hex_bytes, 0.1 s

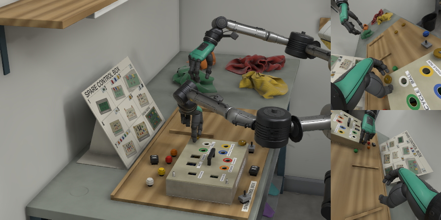R 131 713 2038, 0 100 0, -77 0 -63, 37, tips 15 21 124, 23 72 125, 6 73 125, -10 40 66, -21 39 60. L 89 806 1707, 1 100 0, -20 0 -98, 37, tips 16 -21 124, 24 -73 125, 6 -72 125, -10 -40 63, -22 -39 56. Base. Camera 898, -1 38 92, 100 2 0

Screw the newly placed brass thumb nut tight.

8008008008008008009DC80080080080080080080080080080080080080080080080880080580280171C9D680080080080080080080080080080080080080D806811800800800
